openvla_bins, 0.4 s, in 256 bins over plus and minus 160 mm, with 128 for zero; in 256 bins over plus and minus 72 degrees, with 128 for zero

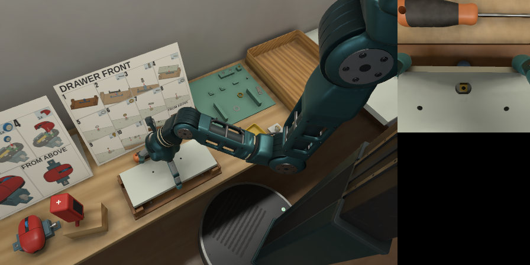R -108 95 836, -4 51 86, 100 2 4, 142, tips 0 -74 155, 60 35 156, -82 47 147. Base. Camera 831, 3 -53 -85

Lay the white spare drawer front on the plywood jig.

128 132 134 128 128 128 219 128 128 128 128 128 128 128 128 128 128 128 128
